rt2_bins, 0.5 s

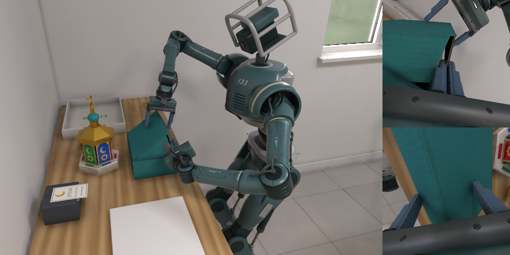R 451 -49 147, 23 3 -97, 97 6 23, 89. L 408 98 133, 7 -100 0, -90 -6 43, 3. Base. Camera 571 1170 754, -19 -87 -45, -98 21 0

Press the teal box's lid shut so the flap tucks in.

0 128 128 127 128 128 128 49 127 138 128 127 128 127 236 128 128 128
